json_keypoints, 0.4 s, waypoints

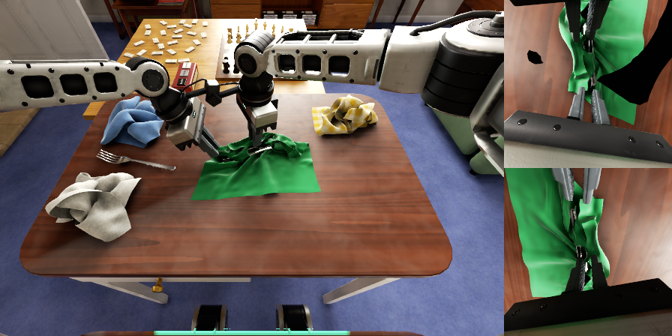R 498 -7 846, 0 0 -100, 92 39 0, 13. L 469 93 841, 0 -43 -91, -100 0 0, 13. Base. Head 0 54. Camera 113 0 1260, 58 0 -81, 0 -100 0
{"right": {"points": [497.4, -7.4, 965.9, 482.8, -13.8, 845.8, 513.2, -0.8, 846.0]}, "left": {"points": [468.8, 143.7, 949.4, 452.1, 92.7, 840.8, 485.0, 92.7, 840.8]}, "base": [0.0, 0.0, 0.000], "head": [0.000, 0.950]}

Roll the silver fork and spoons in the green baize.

{"right": {"points": [496.2, -12.2, 964.9, 479.4, -18.8, 844.9, 512.9, -5.5, 844.9]}, "left": {"points": [463.9, 143.0, 949.3, 447.1, 92.7, 840.4, 480.0, 92.7, 840.3]}, "base": [-0.1, 0.0, 0.000], "head": [0.002, 0.952]}
